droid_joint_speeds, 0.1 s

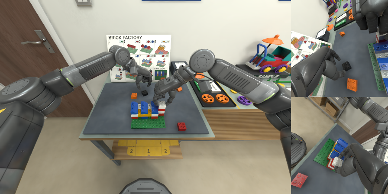R joints 97 41 -71 103 108 -74 -30, 472 -77 97, 0 0 -100, -1 100 0, 18, tips 14 24 124, 15 69 125, 6 45 63, -10 43 56, -22 42 51. L joints 102 22 -82 73 96 -62 -13, 620 6 75, 0 0 -100, -46 89 0, 24, tips 15 -20 124, 15 -74 125, 6 -44 74, -10 -41 66, -21 -39 59. Torso joints 158. Base. Head 0 34. Camera 185 -1 436, 70 0 -72, 0 -100 0

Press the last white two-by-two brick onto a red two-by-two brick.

[0.13, 0.11, 0.04, 0.09, 0.13, -0.08, 0.06, 0.75, 0.005, -0.014, 0.000, 0.000, 0.020, 0.000, 0.000, -0.005, 0.025, 0.002, -0.018, 0.026, 0.000, 0.000, 0.000, 0.01, 0.00, 0.00, 0.01, 0.00, -0.01, 0.01, 0.75, 0.000, 0.000, 0.000, 0.000, 0.000, 0.000, 0.000, 0.000, 0.000, 0.000, 0.000, 0.000, 0.000, 0.000, 0.000, -0.004, 0.000, 0.000, 0.00, 0.00, 0.00]
